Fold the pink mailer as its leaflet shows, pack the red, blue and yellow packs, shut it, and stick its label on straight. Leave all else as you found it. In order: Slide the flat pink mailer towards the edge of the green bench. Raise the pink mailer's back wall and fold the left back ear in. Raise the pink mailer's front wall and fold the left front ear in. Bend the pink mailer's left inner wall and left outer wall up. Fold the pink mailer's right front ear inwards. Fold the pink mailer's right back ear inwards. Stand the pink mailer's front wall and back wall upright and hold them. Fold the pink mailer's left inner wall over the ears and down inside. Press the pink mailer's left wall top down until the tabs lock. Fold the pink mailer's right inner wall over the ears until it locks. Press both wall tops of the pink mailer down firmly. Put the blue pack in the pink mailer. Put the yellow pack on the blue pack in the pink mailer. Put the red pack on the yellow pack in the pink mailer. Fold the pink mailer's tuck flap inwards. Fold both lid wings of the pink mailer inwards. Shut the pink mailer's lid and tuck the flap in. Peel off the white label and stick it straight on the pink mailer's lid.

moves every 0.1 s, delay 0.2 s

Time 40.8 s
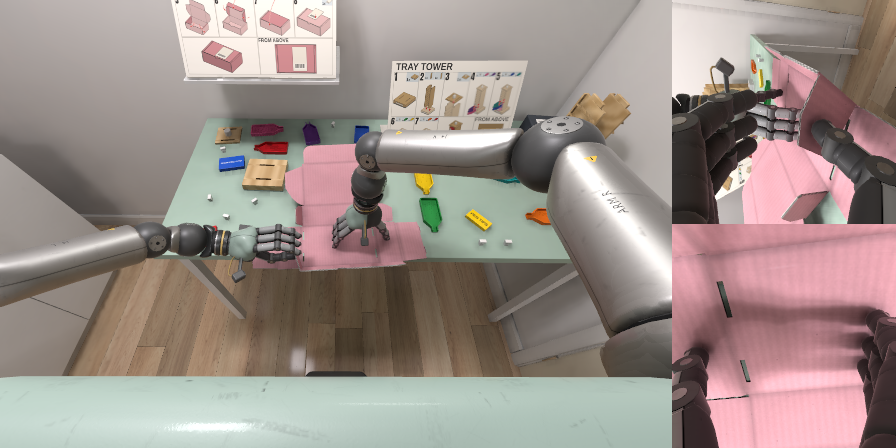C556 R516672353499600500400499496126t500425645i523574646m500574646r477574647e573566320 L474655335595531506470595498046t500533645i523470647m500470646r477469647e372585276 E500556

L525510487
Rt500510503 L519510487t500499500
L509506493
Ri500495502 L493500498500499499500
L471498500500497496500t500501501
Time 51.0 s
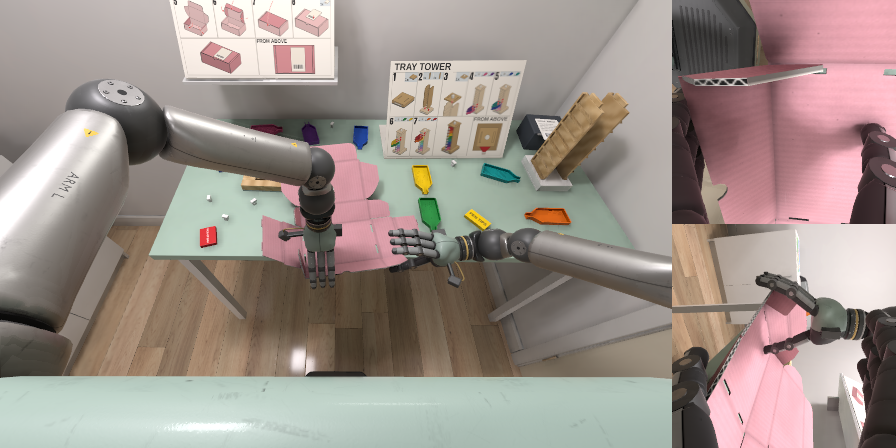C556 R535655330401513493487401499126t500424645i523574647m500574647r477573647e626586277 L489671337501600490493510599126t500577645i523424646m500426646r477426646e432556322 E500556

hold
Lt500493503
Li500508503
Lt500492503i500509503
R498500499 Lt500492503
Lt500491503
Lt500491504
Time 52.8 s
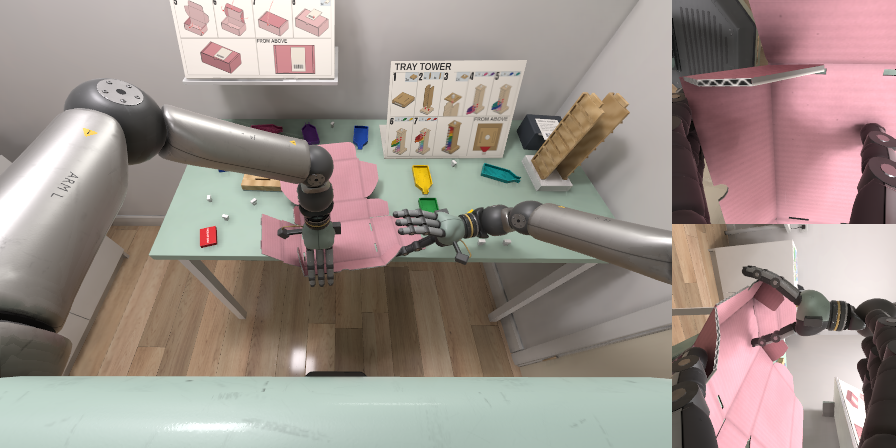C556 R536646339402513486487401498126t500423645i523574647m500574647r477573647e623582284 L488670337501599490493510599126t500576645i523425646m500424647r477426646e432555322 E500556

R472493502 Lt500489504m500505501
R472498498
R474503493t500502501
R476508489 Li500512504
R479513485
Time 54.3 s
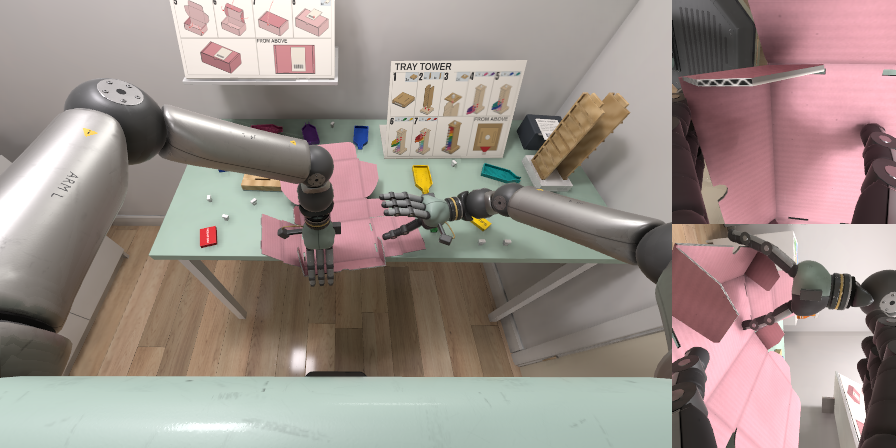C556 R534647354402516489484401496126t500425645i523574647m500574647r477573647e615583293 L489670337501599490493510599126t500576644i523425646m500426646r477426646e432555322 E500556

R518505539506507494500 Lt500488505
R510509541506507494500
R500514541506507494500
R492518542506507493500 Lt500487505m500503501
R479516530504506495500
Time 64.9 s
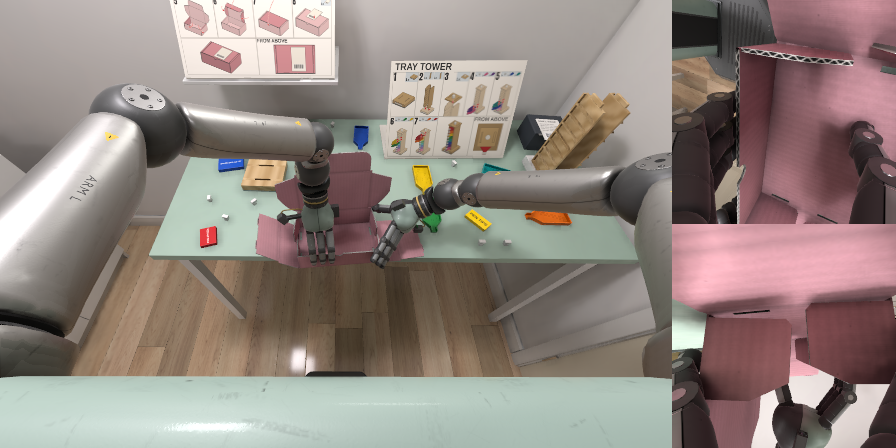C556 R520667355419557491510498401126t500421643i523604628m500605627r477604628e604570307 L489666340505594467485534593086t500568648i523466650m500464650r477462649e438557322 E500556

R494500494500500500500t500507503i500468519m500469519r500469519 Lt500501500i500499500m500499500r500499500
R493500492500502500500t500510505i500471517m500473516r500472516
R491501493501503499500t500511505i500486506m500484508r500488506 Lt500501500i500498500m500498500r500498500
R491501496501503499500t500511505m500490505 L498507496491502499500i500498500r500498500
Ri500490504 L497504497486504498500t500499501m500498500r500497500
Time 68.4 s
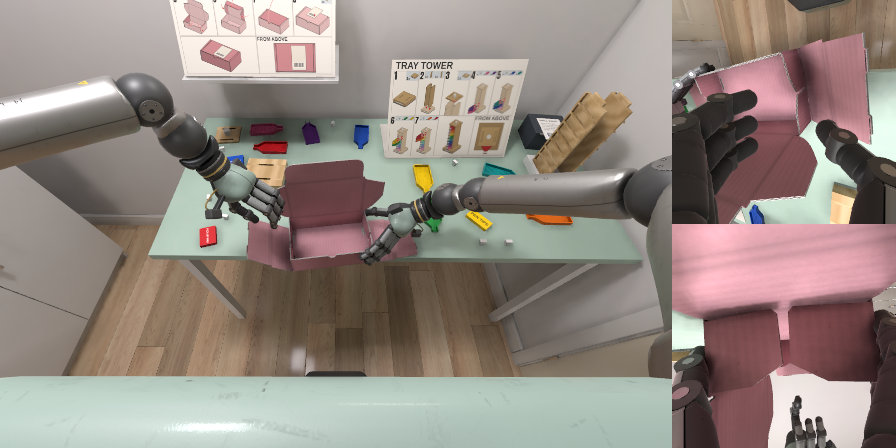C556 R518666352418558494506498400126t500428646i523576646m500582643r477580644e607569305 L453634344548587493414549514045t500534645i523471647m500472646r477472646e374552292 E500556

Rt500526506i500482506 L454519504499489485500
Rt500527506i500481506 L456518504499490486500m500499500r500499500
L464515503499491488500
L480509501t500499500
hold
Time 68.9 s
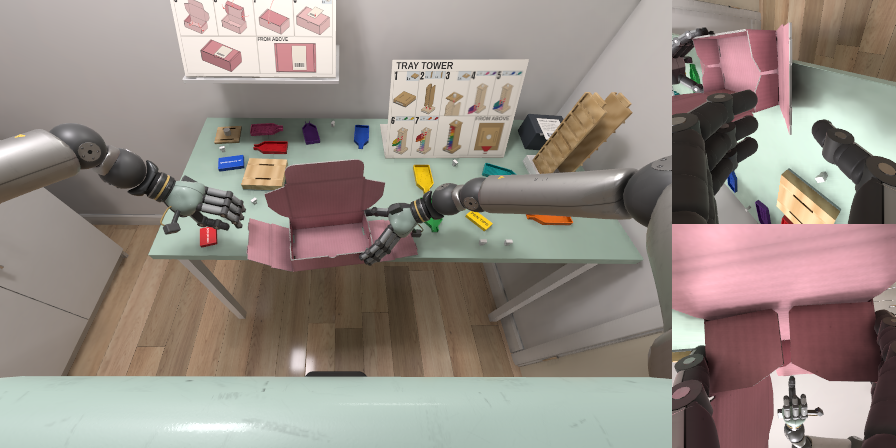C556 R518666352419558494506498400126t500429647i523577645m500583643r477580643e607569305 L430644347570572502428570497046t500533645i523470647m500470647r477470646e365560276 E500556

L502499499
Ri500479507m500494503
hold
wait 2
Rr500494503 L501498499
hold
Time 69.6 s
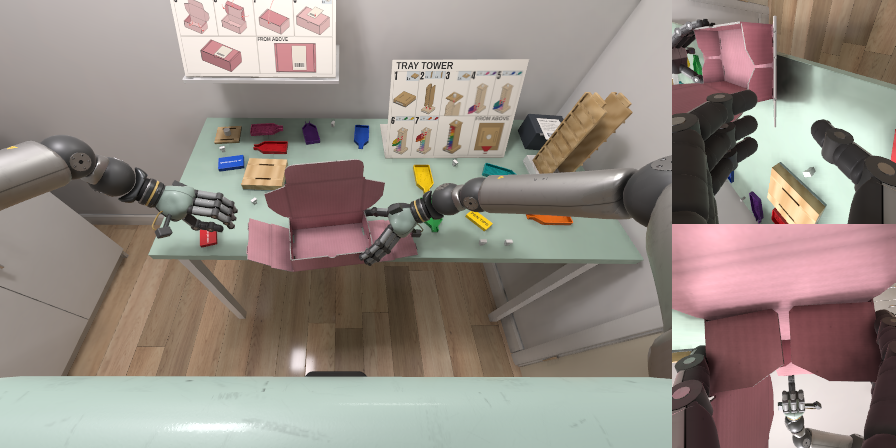C556 R518666352419558494506498400126t500429647i523577646m500583643r477580643e607569305 L429644347571571503429571497045t500533645i523469647m500470647r477470646e364561275 E500556

hold
hold
Ri500477507 L498516489501497492500
L496532480501494485500
L495538478501494488500
L500535483501495495500
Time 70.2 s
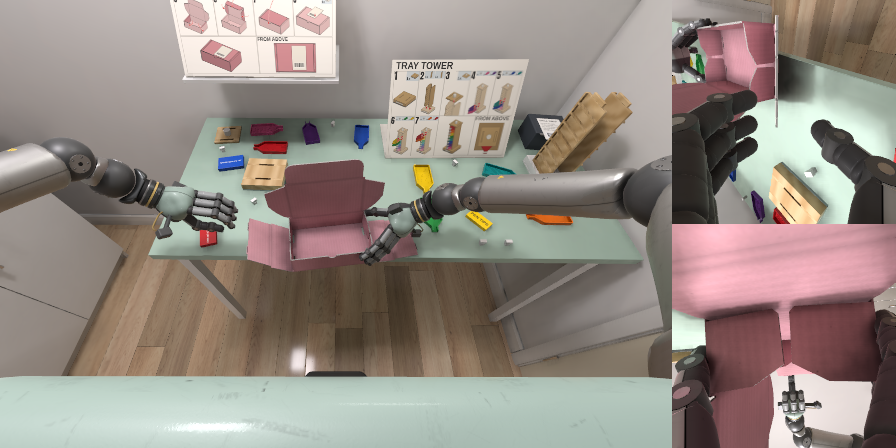C556 R518666352418558494506498400126t500430647i523577646m500583643r477581643e607569305 L428649344576565505435576495045t500532645i523469647m500470647r477470646e362565271 E500556

L513527491500497504500
L524518498499499508500e507504511
Ri500476507r500494503 L524506501500500499500
L517498501502499487500
L515492500502499484500
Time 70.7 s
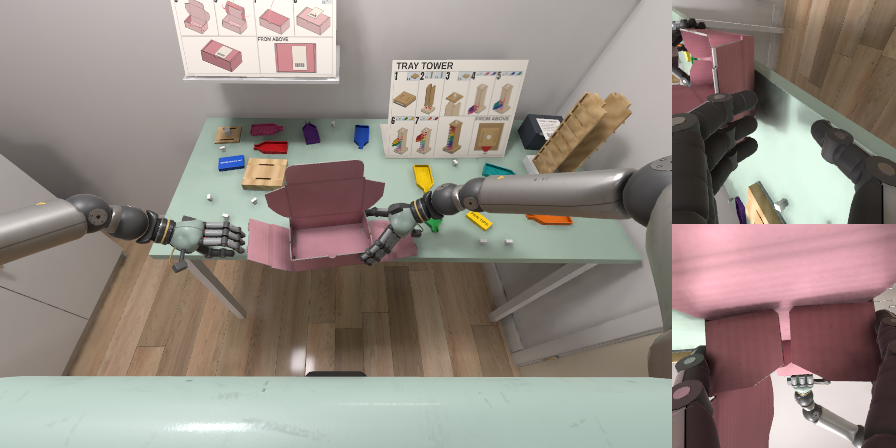C556 R518666352419558494506498400126t500430647i523577646m500583643r477581643e607569305 L434664340577563510437577492045t500532645i523469647m500470647r477470646e364571271 E500556

L518488501502500489500
L522486502501500493500
L523486502500500496500
L524485502501500498500
L524485502501500499500
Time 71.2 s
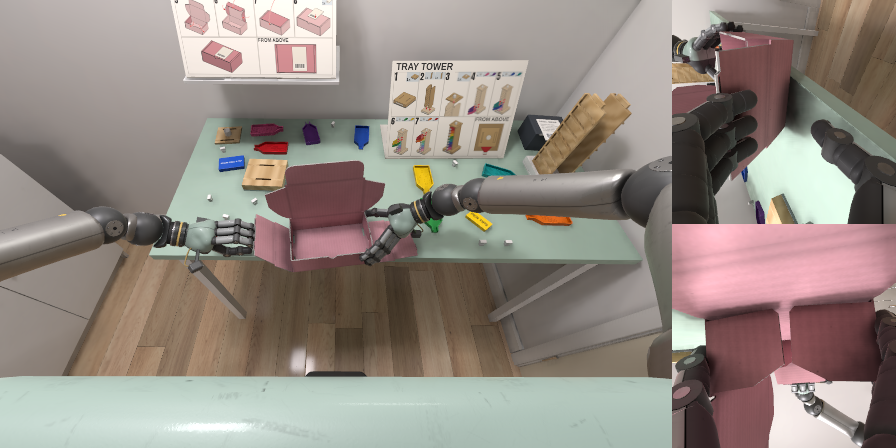C556 R518666352419558494506498400126t500430647i523577646m500583643r477581643e607569305 L444659341588546511454589493045t500532645i523470647m500470647r477470646e365575271 E500556

L524488502500500502500
Rt500527506i500475507 L525490502499500506500
L526493502499500509500
L526496502499500511500
L525500502499500510500e510497519
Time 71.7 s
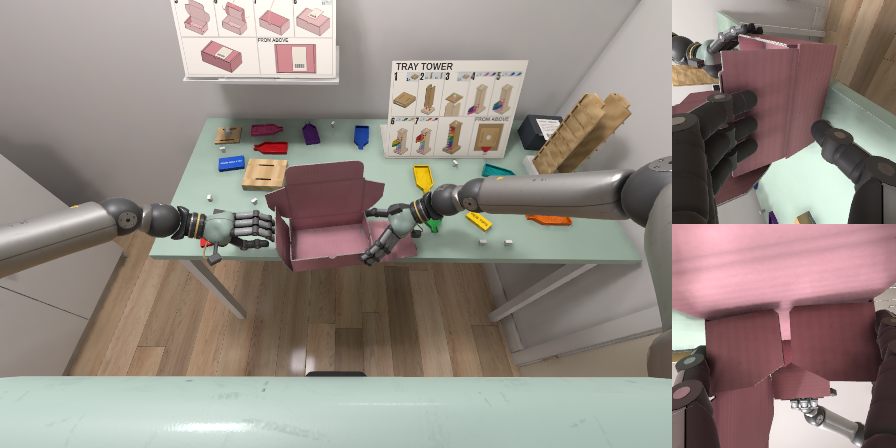C556 R518666352419558494506498400126t500430647i523577646m500583643r477581643e607569305 L457653342586550511450587493045t500532645i523470647m500470647r477470646e367574274 E500556

L523504502499500509500
Ri500474508r500494503 L519507501498500513500
L515509500497501519500
L511512500497501523500m500498500r500498500
Ri500473508m500494503 L508514499497500523500r500499501
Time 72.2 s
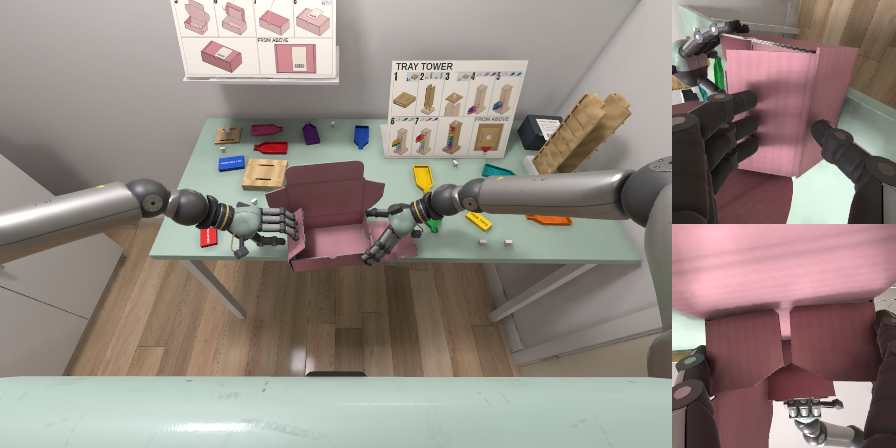C556 R518666352419558494506498400126t500430647i523577646m500583642r477581643e607569305 L468654344575565510436576491045t500532645i523470647m500470646r477471646e371573282 E500556

L504510499499500514500
hold
L499502498499500502500m500501500
L499501498499500501500i500501500
hold
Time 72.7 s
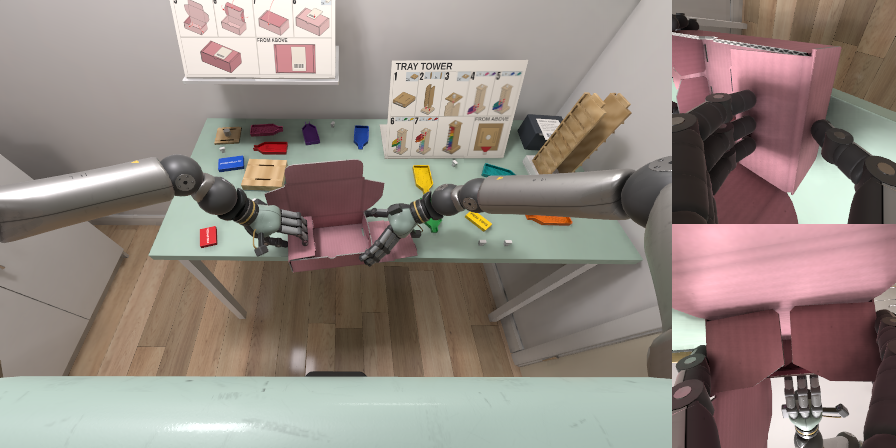C556 R518666352419558494506498400126t500430647i523577646m500583642r477582643e607569305 L470659344554584508417555489046t500532645i523469647m500469646r477468647e379571293 E500556

Rt500521505i500480506m500495502r500495502 L500502499499500502500t500498500i500502500m500501500r500501500
Rt500507502i500493503m500498501r500498501 L502502499499500509500t500495500i500501500m500505500
Rt500499500i500499500m500500501r500500501 L503503499498500516500m500500501
Rt500500501i500499500m500500501r500500501 L504503499497500519500t500495500
Rt500501501m500499501r500499501 L505503499497500520500t500495499i500503499m500503499r500504499e537488532
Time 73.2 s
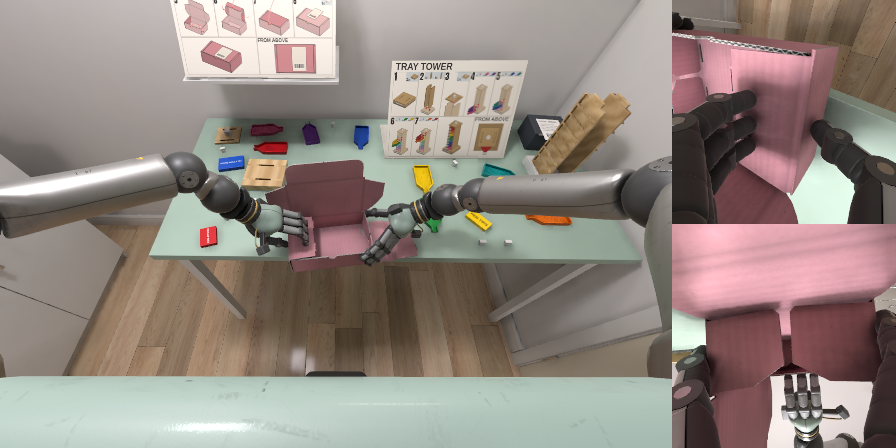C556 R518666352419558494506498400126t500429647i523578645m500584642r477582643e607569305 L471659344547588507413547488043t500531645i523469647m500470647r477468647e384570298 E500556

Rm500497501r500497501 L505503500497500521500
Rt500505501 L504504500497500521500t500495499i500504500m500505499r500505499
Ri500498501m500497501r500497501 L504506500497500521500i500503500m500503500r500503500
Rt500506501m500497501r500497501 L503507499498500519500t500495499e550492523
Rt500505502i500498502 L497509498t500494499i500502500e527491512
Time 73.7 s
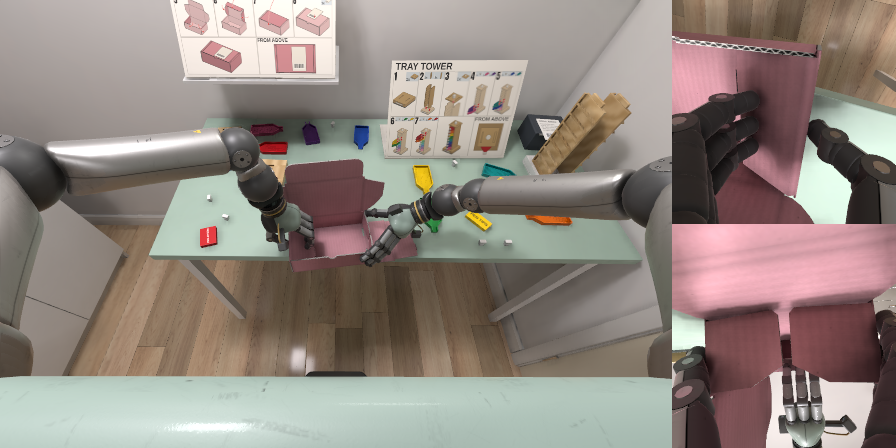C556 R518666352419558494506498400126t500427646i523579645m500585642r477583642e607569305 L472662344512599502402512487038t500528645i523472646m500472646r477472646e405565313 E500556

Rt500505502i500497502r500496502 L490511497i500502500m500501500r500501500e504497502
Rt500505502m500497502 L489511497499500499500r500503500e495503498
Rt500506502i500496502 L493510498i500503500m500503500
Rt500507502i500496502r500496502 L497509499t500498500i500503500m500504500r500504500
L498508499t500498500i500503500
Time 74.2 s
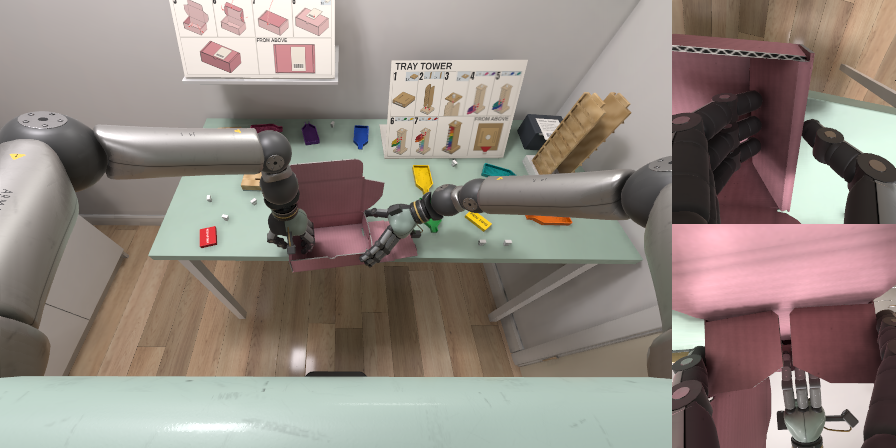C556 R518666351419558494506498400126t500428646i523579645m500584642r477583642e606569305 L470666344500600500401500487032t500523644i523474646m500473646r477473646e410563316 E500556

Rt500507503i500495502 L499505499t500498500i500503500m500503500r500503500
Rt500507503r500496502 Lt500503501i500501500m500501500r500501500
Lr500501500
Rt500508503i500495502m500496502r500495502 Li500501501m500501501
Rt500509503i500494502
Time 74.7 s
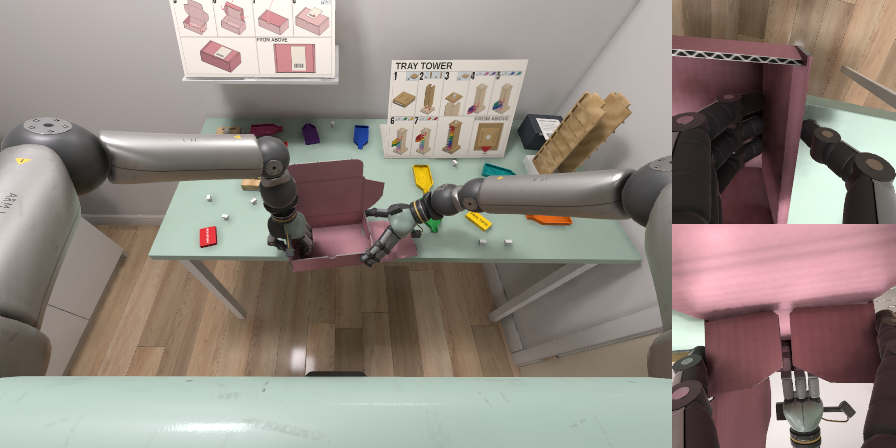C556 R518666351419558493506498400126t500428646i523579645m500584642r477582642e607569305 L469669344500600500401500487027t500521644i523477646m500477646r477477646e410564315 E500556

R499499499500500500500r500495502
Ri500494503r500496503
Rt500510503
Lm500501499
Rt500510504
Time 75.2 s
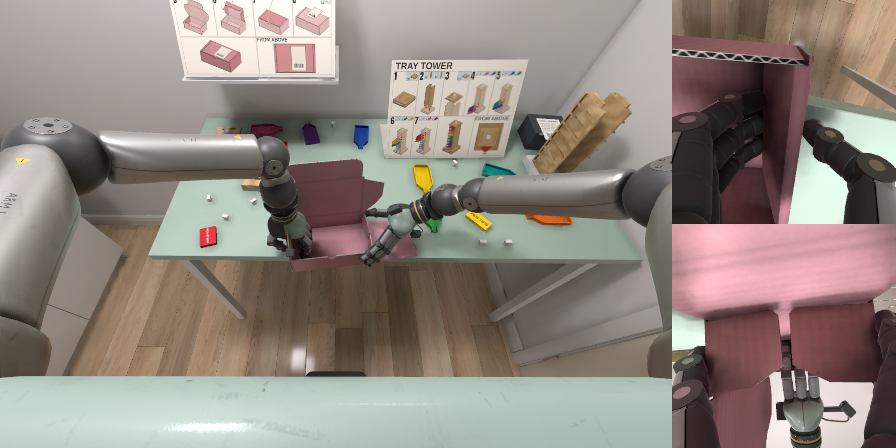C556 R518666351419558494506498400126t500428646i523578645m500583642r477582643e607569305 L469669344500600500401500487030t500524645i523477647m500477647r477477646e410564315 E500556

R501500499t500510504i500493503r500494503 L499499499
R503500499501501500500t500511504m500496502 L498499498i500501499
R503501498
R502501498501500500500r500493503 L498499499
R502501499t500512503i500492502 L499499499r500501500
Lm500502499
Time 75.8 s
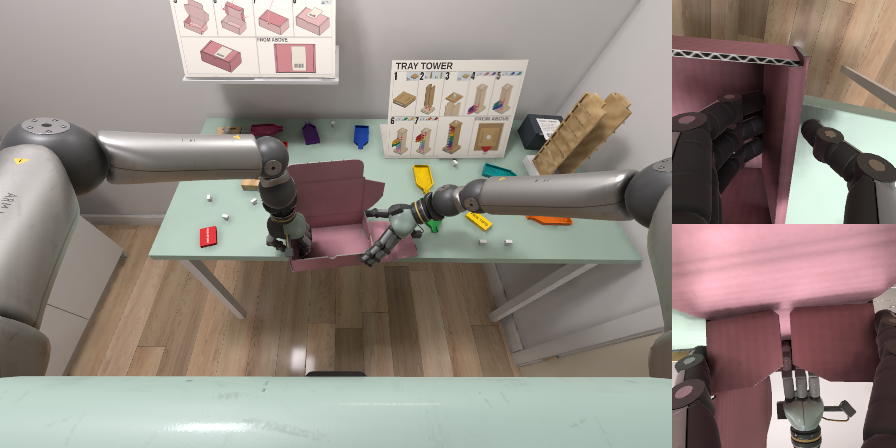C556 R518666351418558494506498400126t500428647i523578646m500583642r477583643e607569304 L469669344500600500401500487030t500524645i523477647m500477647r477476647e410564315 E500556

Rt500513503m500497502r500493503 Lr500502500
Rt500513504i500492503 Lt500499500i500501500m500501500r500501500
L498499499t500496500i500501500m500500501r500501500
Ri500492504 Li500499500r500499500
L498498499t500496500i500501500r500500499
Lt500496501i500501500r500501500
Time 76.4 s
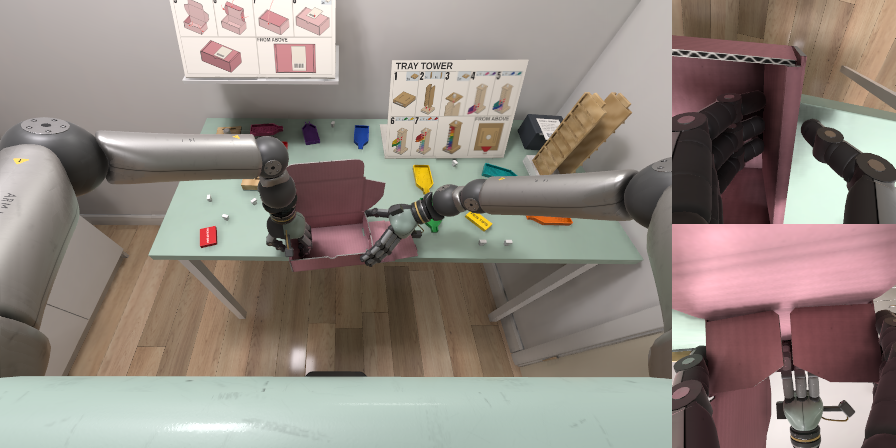C556 R518666351418557494506498400126t500429647i523578645m500584642r477582643e607569304 L468669344500600500401500487029t500523645i523476647m500476647r477476647e409564315 E500556

Rt500513504m500495503 L499497499t500496500i500501500m500501499r500501500
Ri500491504 Lt500495500
Rr500493504 L499497499t500495500
Rt500514504 L499497499t500495500
Rm500494503 L498497499t500495500
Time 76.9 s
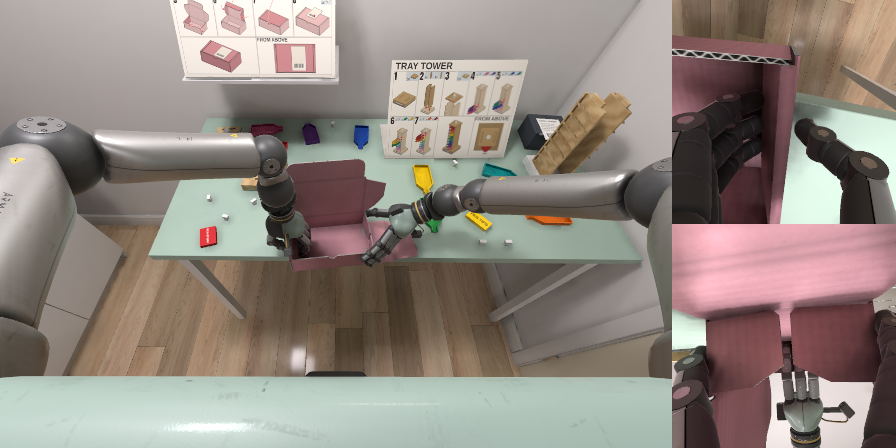C556 R519666351418557494506498400126t500429647i523578645m500584642r477582643e607569304 L468668344500600500401500487024t500517645i523475647m500475647r477475647e409564315 E500556

Lt500495500m500501500r500501500
Ri500490504 L499498499t500495500
Rt500514505m500494503 Lt500495500
Rr500491504 Lt500495500
Rt500515505 Lt500496498i500504499m500504499r500504499
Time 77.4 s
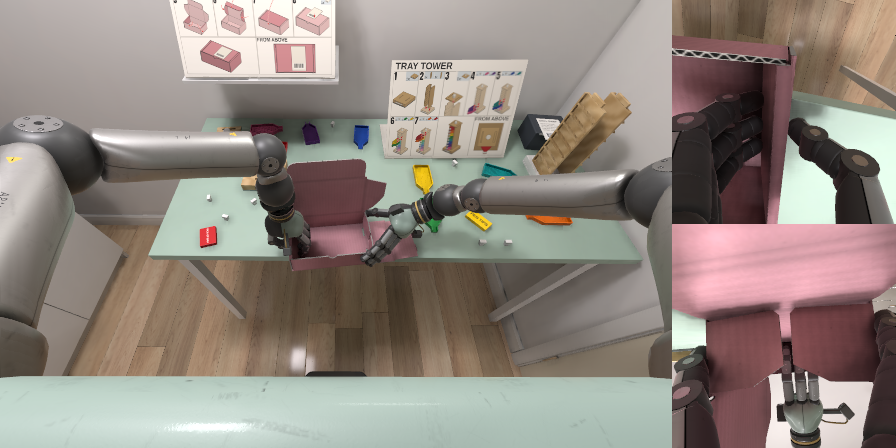C556 R519666351418557494506498400126t500429647i523578646m500584642r477583643e607569304 L468667344500600500401500487018t500511645i523475647m500475647r477475647e409563315 E500556

Lt500488493i500509497m500509497r500510497
Lt500480488i500514496m500514496r500514496
Lt500479487i500513496r500513496
Rt500517505 Lt500481489i500510497
Rt500501500i500506497m500506497r500506497 L502499499t500483490m500508498r500508498
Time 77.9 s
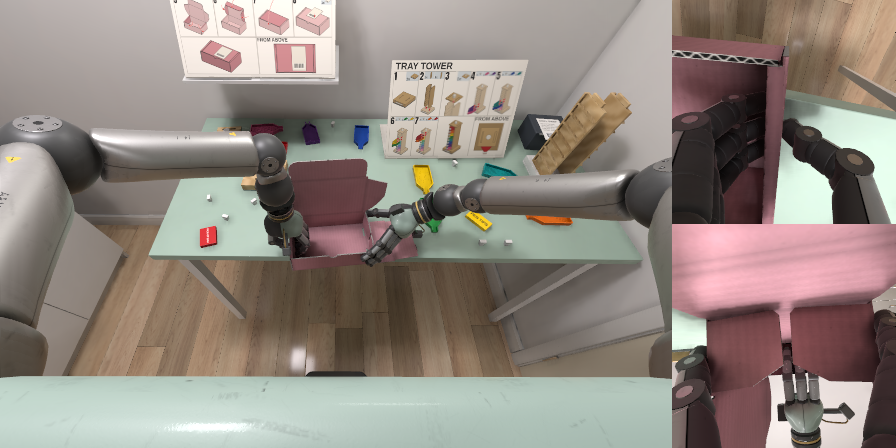C556 R519666351418558494506498400126t500428647i523578646m500583643r477582643e608569304 L467667343500600500401500487004t500504642i523482645m500482645r477482645e409563315 E500556

Rt500491495i500514492m500511493r500513492
R499501498t500487493m500513491r500513492
Rt500486492i500513492m500510493r500513491 Lt500483491
Ri500505497m500504497r500508494
Rt500499500i500499500m500496503r500501499
Rt500504503r500494504 Li500510497m500509497r500510497
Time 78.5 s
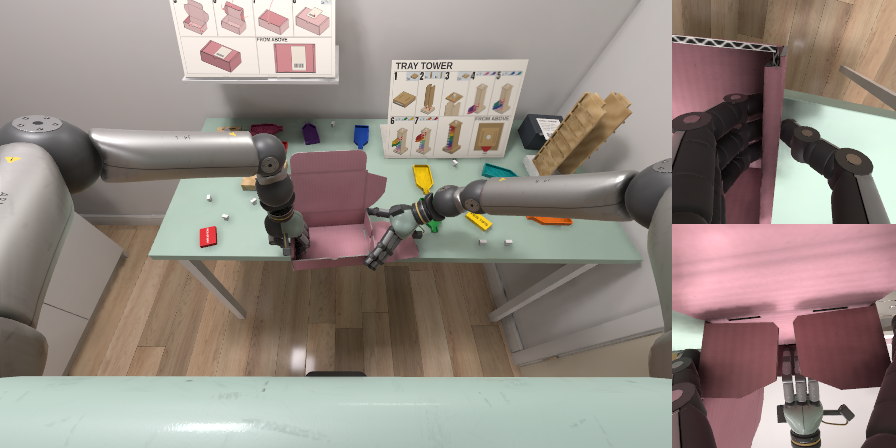C556 R519667351418558494506499400126t500417641i523593637m500598634r477598633e607569304 L468667343500600500401500487004t500504642i523482645m500482645r477482646e408563315 E500556

Rt500506504m500492506r500492506
Rm500490506r500493505
Rt500505502m500490506
Rt500507503r500494503
Rt500509504m500491505r500493504
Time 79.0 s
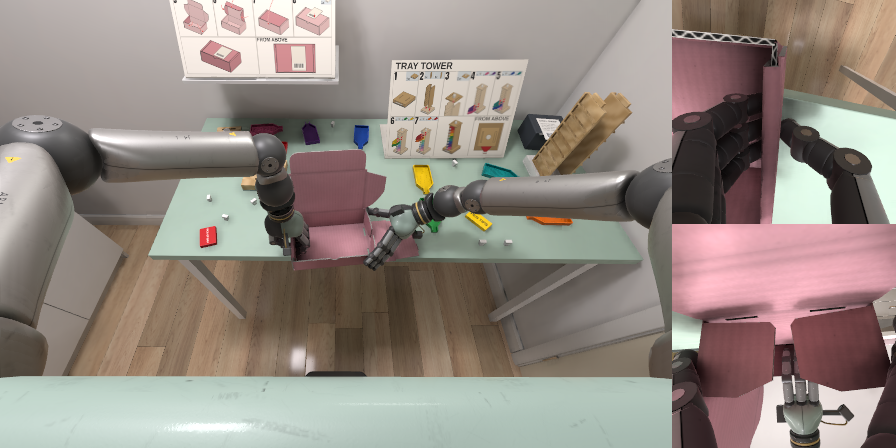C556 R519667351418558494506499400126t500418642i523590638m500593637r477593636e607569304 L468667343500600500401500487004t500503643i523482645m500482645r477482646e408563315 E500556

Rt500510504r500493504
Rt500510505m500494504r500496503
R502499499t500507504m500497502r500498502
R519496499t500501500m500500501r500501499 L500500499
R537492496t500498499m500501499r500501499e519497487 L500502499
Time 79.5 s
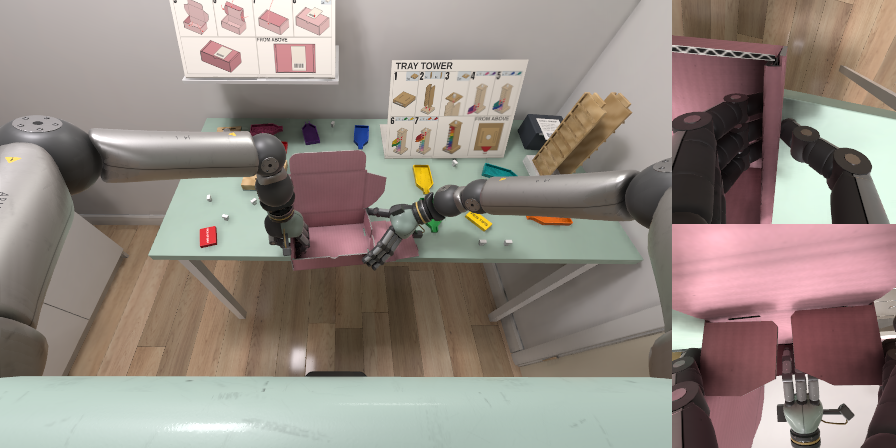C556 R519666351418558494506499400126t500423644i523590638m500587641r477587640e608569304 L468667343500600500401500487004t500504643i523482645m500482645r477482646e408563315 E500556

R537486483501502503500 L500503499
R524482468501503506500t500497499i500495503m500496501r500496502 L500502499
R509478460501505507500t500500501i500490505m500492503r500492504 L499502498
R496476457501507507500t500501501i500488507m500491505r500490506 L499503499
R483477457501511506500t500502501i500489505m500492504r500491505 L500502503500503500500
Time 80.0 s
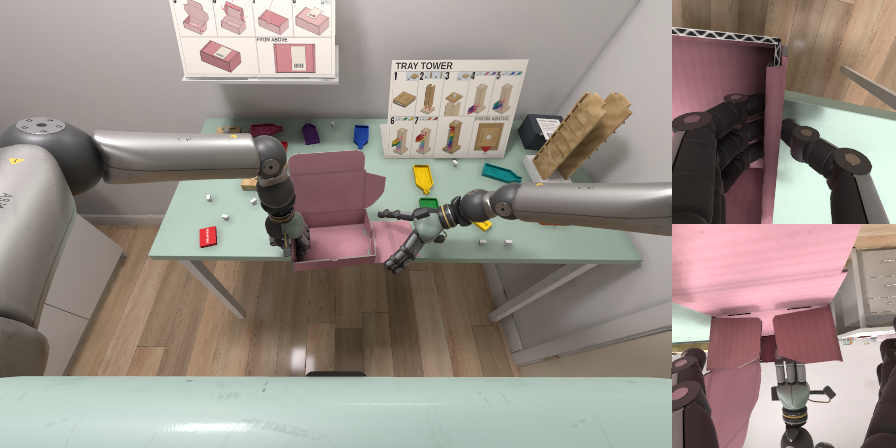C556 R533660343415553498502500400126t500422644i523588640m500585641r477586640e624565290 L468668343500600500401500487004t500504643i523482645m500482645r477482646e408564315 E500556

R474479459500514506500t500503501i500493504m500494503 L502500507501505500500
R466482465501515506500i500495502r500496502 L503500508501506500500
R459488472501514507500r500497501e501515493 L504500509500507500500
R453496481502512508500e488524510 L504500509500507500500
R449501489503510508500 L503501509500506500500
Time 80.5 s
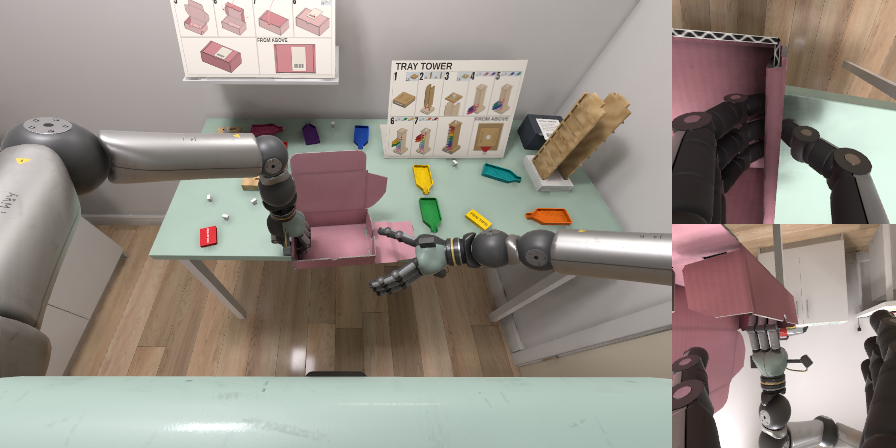C556 R521649323412543519479501402126t500424645i523575646m500575646r477576646e633568276 L469669347500600500400500494004t500504643i523482645m500482645r477482646e411564316 E500556

R447503494503509508500 L503501508500506500500
R446505496503509509500 L504500508500506500500
R447504500504510509500e461547517 L504500508500506501500
R448504502504509508500e457545515 L504500507500506501500
R449505507503506505500e456538514
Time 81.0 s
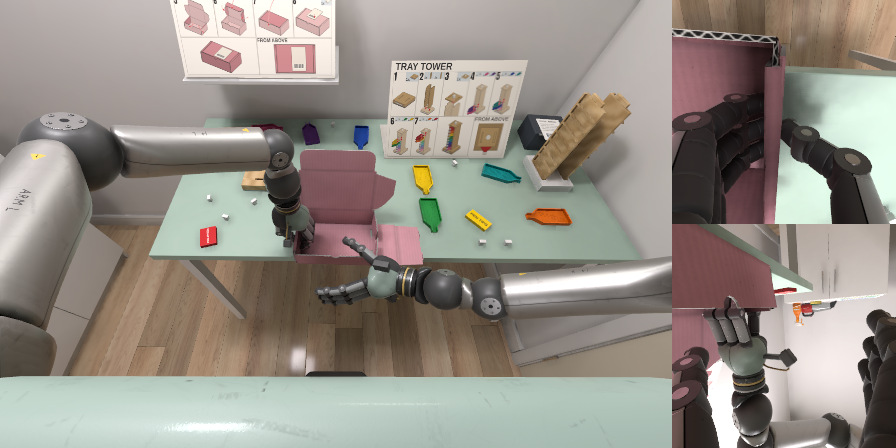C556 R494650319412528537461500408126t500425645i523574646m500575646r477574647e618590285 L471669352501600500400501506004t500504643i523482645m500482645r477482646e416563318 E500556

R450506511502503503500e456530515 L500500500501501500500
R451506515e457521517
R456506516e460515515
R473504510e475508509 L500500499
R492501502500500500500e491502503
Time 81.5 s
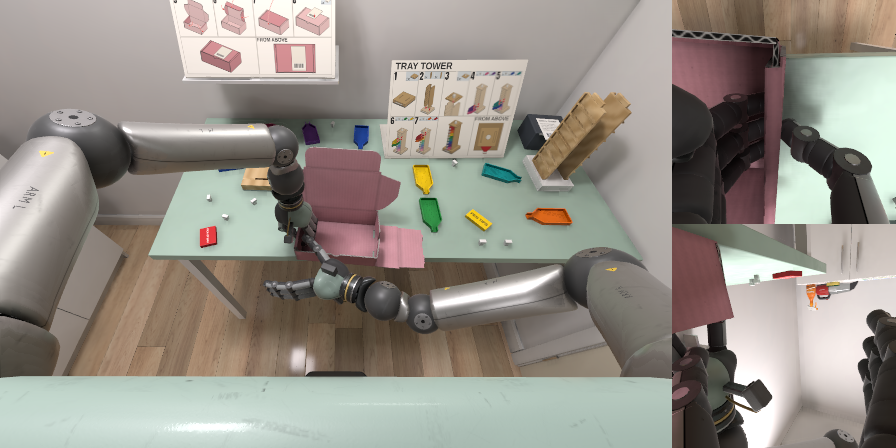C556 R467652324413519545454500411126t500425645i523574646m500575646r477574647e595604293 L472669353500600500401500510004t500504643i523482645m500482645r477482646e417563318 E500556

Re499500501
hold
hold
hold
hold
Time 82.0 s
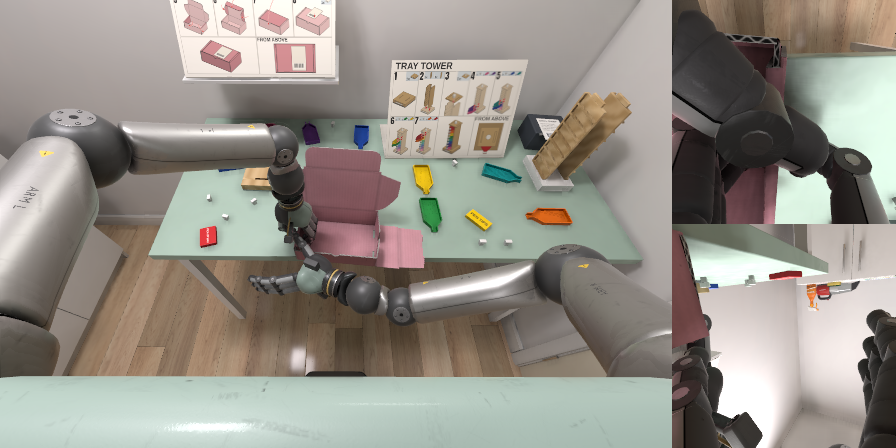C556 R463653326413519545454500411126t500425645i523574646m500575646r477574647e593605293 L472669353500600500400500510004t500504643i523482645m500482645r477482646e417563318 E500556

R501499499
hold
R501500499
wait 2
R502504496 L500501499t500488494i500508498m500507498r500507497
R503510493 L500502499t500491496i500506499m500505499r500505498
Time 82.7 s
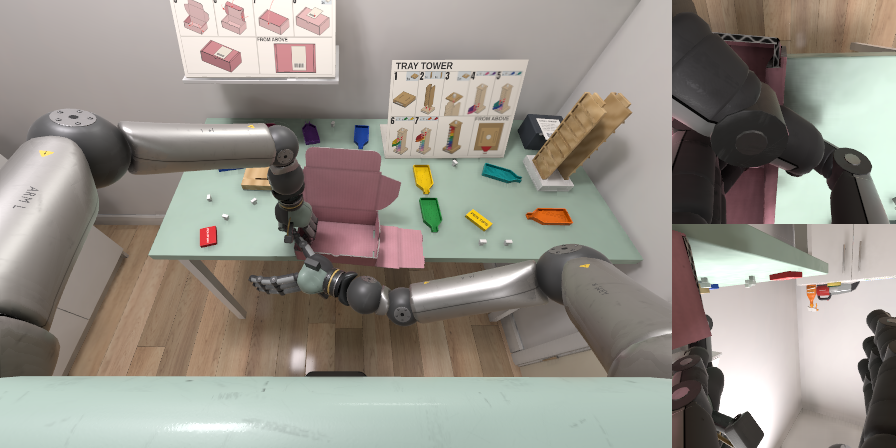C556 R463653326413519545454500411126t500425645i523574646m500575646r477574647e593605293 L472669353500600500400500510004t500504643i523482645m500482645r477482646e417563318 E500556

R503514494 L500503499t500494498i500504499m500503500r500504499
R501515497 L500504499t500495498r500503499
R500517499 L500505499t500496499i500503500m500502500r500502500
R501521499 L499506499t500497499
R502520498 Li500502499m500501499
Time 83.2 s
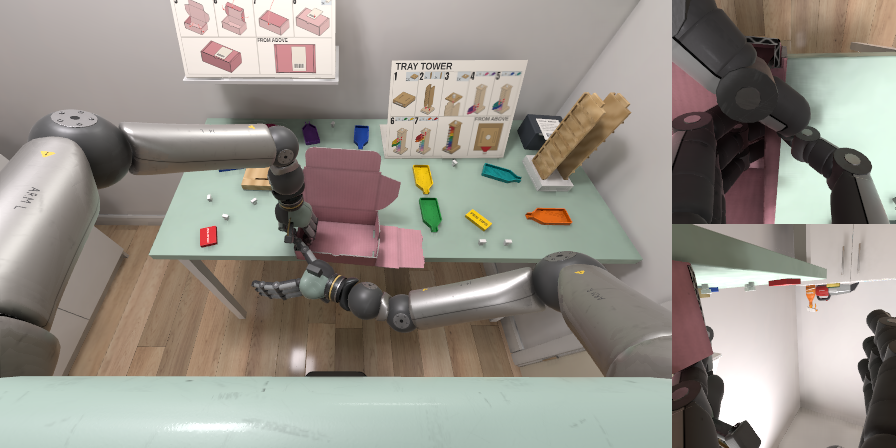C556 R464658325413518546454502411126t500424645i523574646m500575646r477574647e593607292 L472669354500600501400500510005t500504643i523482646m500482646r477482646e417563319 E500556

Rt500501500 Lt500497499i500502499r500502499
Lt500498499
L500502500m500501500r500501500
Rt500502501 Li500502500r500501500
Lt500499500i500501500m500501500
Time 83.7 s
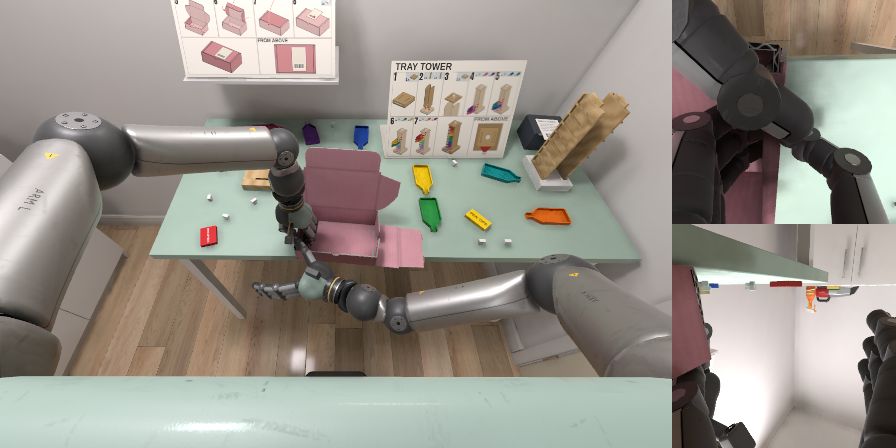C556 R463659326413517547454507412126t500423644i523574646m500575646r477574647e591609292 L472670354500600501400500510007t500505644i523481646m500481645r477481646e418564319 E500556

Rt500503501 Lt500501500i500499500m500500499r500500499
Lm500499500r500499500
Lt500501500i500499500
Lt500501500i500498500m500498500r500498500
R503515498 Lt500503500i500497500m500497500r500497500
Lt500510500i500493500m500493500r500493500
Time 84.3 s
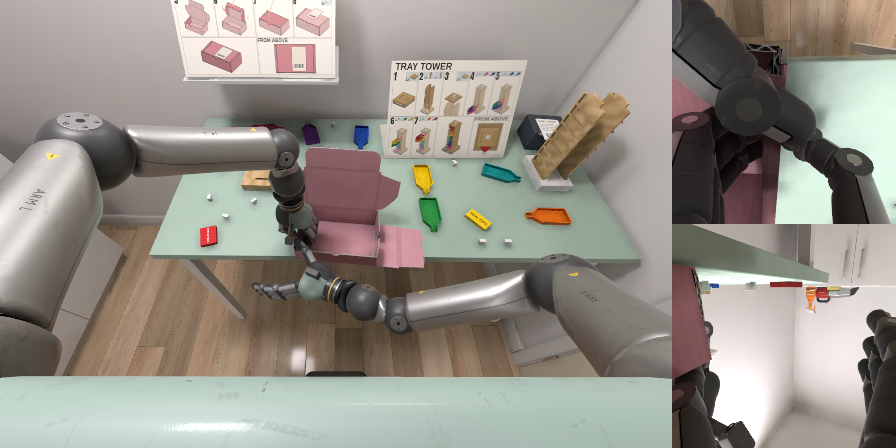C556 R463659326413518547454508412126t500424644i523574646m500575646r477574647e591609292 L472671354500600500400500510009t500507644i523480646m500480645r477480646e418564319 E500556

Rt500503502 Lt500515501i500492501m500491501r500492501
Lt500515501m500493501r500494501
Li500497501m500497501r500497501
Li500501500r500500501
Lt500503500m500502500r500502500
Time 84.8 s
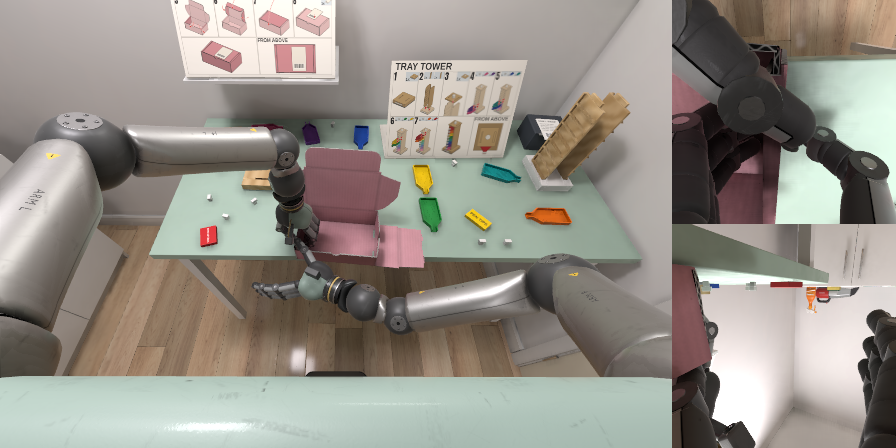C556 R463659326413518547454508412126t500424645i523574646m500575646r477574647e591609292 L472671354500600500401500510032t500521645i523472647m500471646r477472647e418564319 E500556

Rt500504502 Lt500502500i500503500r500503500
Li500503500m500503500r500503500
Li500503500m500503500r500503500
L499497500i500503500m500503500r500503500
Rt500504501 L499485500m500503500
L499471500
L499464500e496477502
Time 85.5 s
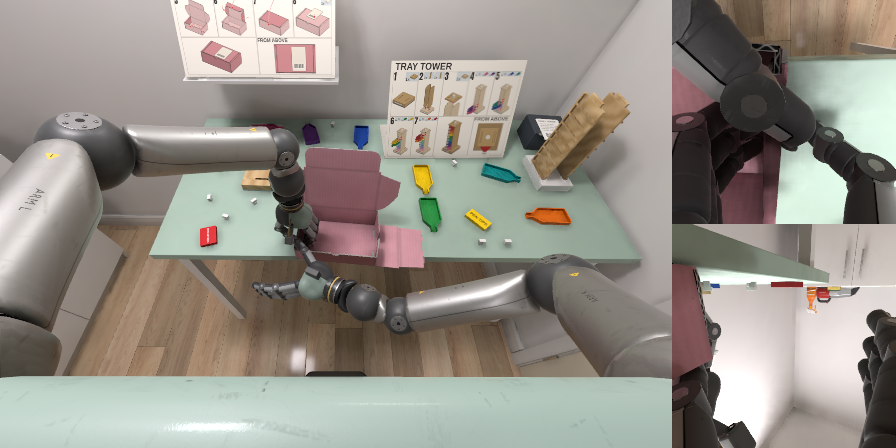C556 R463659326413518547454508412126t500424645i523574646m500575646r477574647e591609292 L472669354500600500401500510032t500524645i523476647m500475646r477476647e417563319 E500556

L499465502e497472501
L494472507e498473501
L490482512e498484500
L492497510e500496500
L496510504e503503502
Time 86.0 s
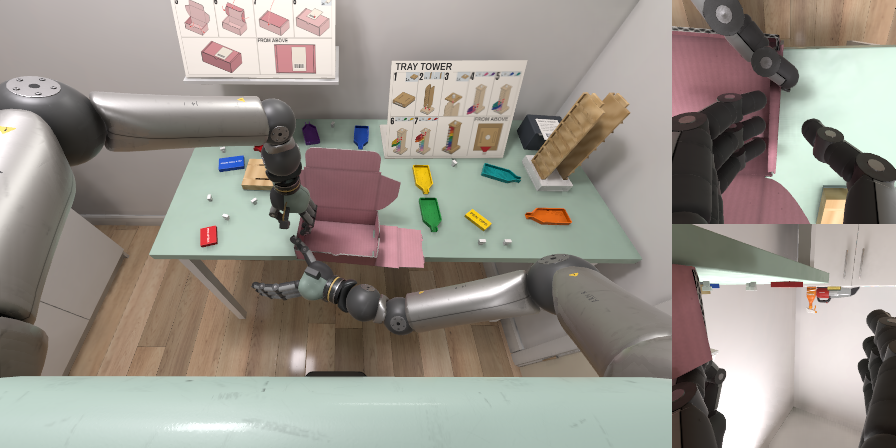C556 R463659326413518547454508412126t500424645i523574646m500575646r477574647e591609292 L471654355500600501401500510030t500524645i523477647m500477646r477477647e415552319 E500556

R503516498 L499515500e504507502
R503517498 L500514500
R503518497 L500515500
R503519498 L498519500
L497519500i500497502m500497502r500496502
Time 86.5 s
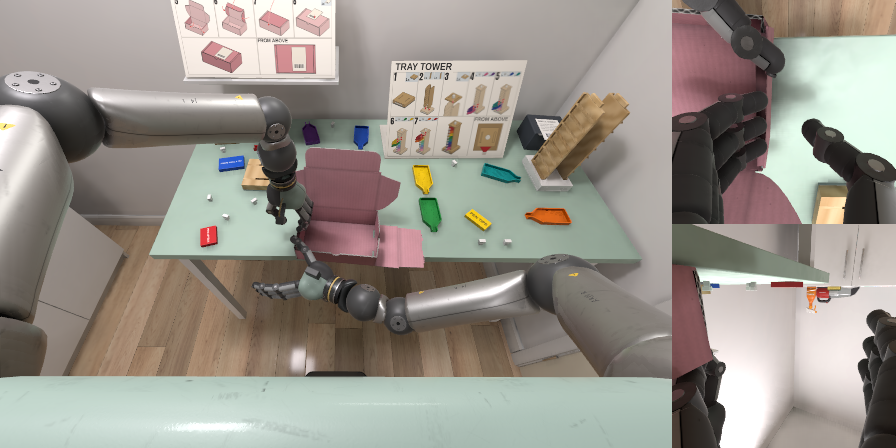C556 R463659326413517547454508412126t500425645i523574646m500575646r477574647e591609293 L470656358501600501401501510028t500525645i523479645m500479645r477480646e415553320 E500556

Rt500504502 L496519500499499502500i500495503m500495503r500494503
Li500494504r500492504
Li500493504m500493504r500491504
Rt500505503 Li500492504m500492504r500490504
L496520500i500491505m500491505r500489504
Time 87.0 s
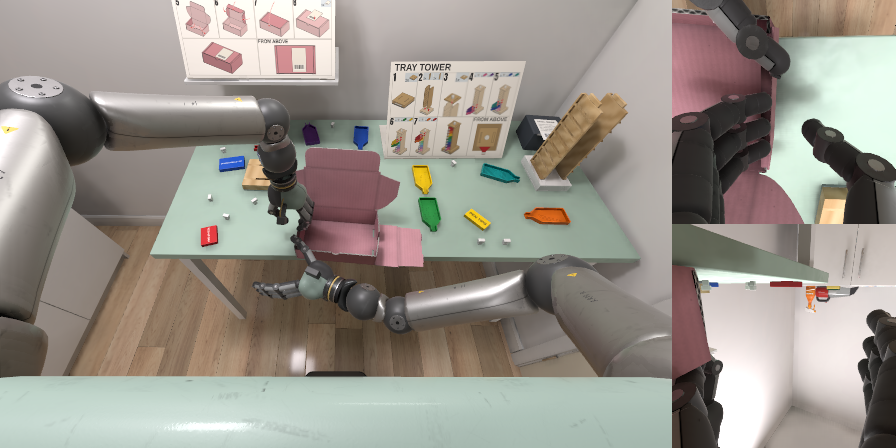C556 R463660327413517547454508412126t500423644i523574646m500575646r477574647e590609294 L470656359502600501401502510026t500525645i523481644m500481644r477482644e415553321 E500556

Rt500506503 L496522500i500490505m500491505r500489504
Rt500507503 Li500490505m500490505r500488505
Rt500508503 Li500489505m500490505r500487505
L496523499i500488505m500489505r500487504
R502518498t500508503 Lr500486504
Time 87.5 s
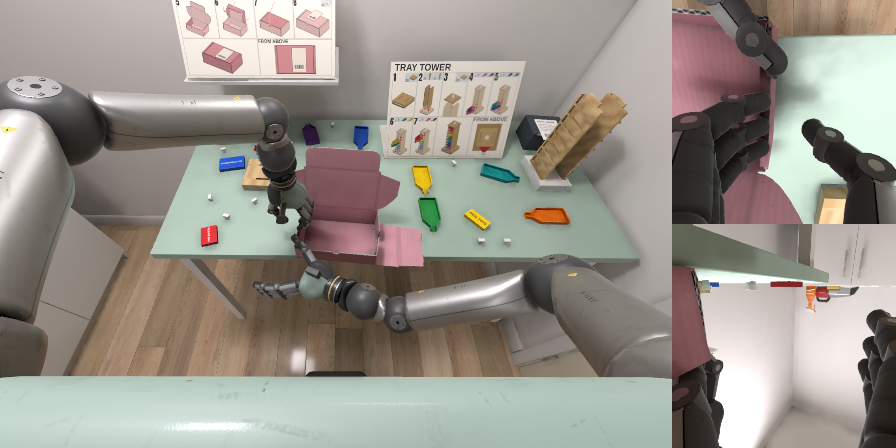C556 R463660327413517547454509412126t500422644i523574646m500575646r477574647e590609294 L470656359503600501401503510027t500525645i523480645m500480645r477481645e415553321 E500556

R502515498t500507502i500498500m500498500r500498500 L497522499i500488505m500489505
R503500497t500508501i500494500m500494500r500495500e507494502 L497512499r500486504
R507483496491499502500t500511501i500491500m500491500r500492500 L498501499i500488504m500488504r500486504
R519477491t500512501i500490500m500490500r500490500 L500491498i500489503
R532478486496499503500t500510500i500490500m500489500r500489500 L505483497i500492501m500493501r500491501
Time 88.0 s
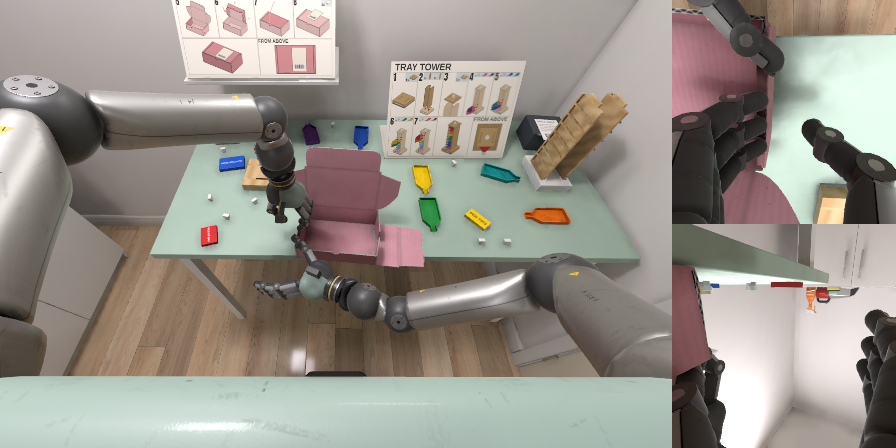C556 R464658326413519546455506411126t500427645i523570647m500570647r477570647e594606294 L469655358503600500401503510031t500525645i523476648m500476648r477475648e414552319 E500556

R539484480t500508500i500489500m500489500r500489500 L521483493i500504498m500503499r500503499
R541487481498499502500t500507500i500489500m500489500r500489500e536478486 L538492490i500509497m500508497r500509497
R547491489490500503500t500506500i500489500m500489500r500489500e539471485 L546500490i500509497m500509497r500510497
R551493498482501504500t500506499i500489500m500489500r500489500e541465483 L544505493r500507498e540501507
R552494501479501504500t500507499i500488500m500488500r500489500e540463479 L535516495e536506505
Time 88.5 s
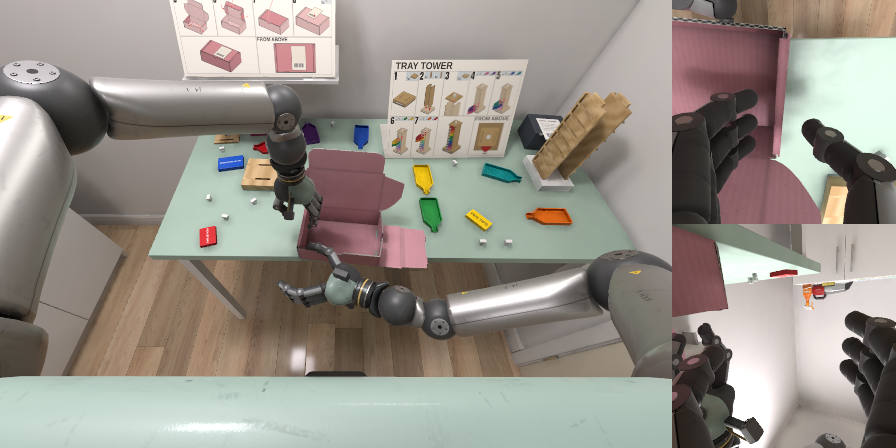C556 R483649317412520543456498410096t500440646i523554647m500554647r477554647e614595286 L480650355500600500400500510034t500525645i523473648m500473648r477472648e424550321 E500556

R553494500479501503500t500508499i500488500m500488500r500489500e538461475 L524528496
R552493498479501503500t500509500i500488500m500488500r500489500e533463472 L513538496
R551492498478502504500t500510500i500488500m500488500r500488500e529464470 L504542497
R552493499478502504500t500510500i500495500m500495500r500495500 L500533498
R550496499478501504500t500510500i500495500m500495500r500495500 L499519500
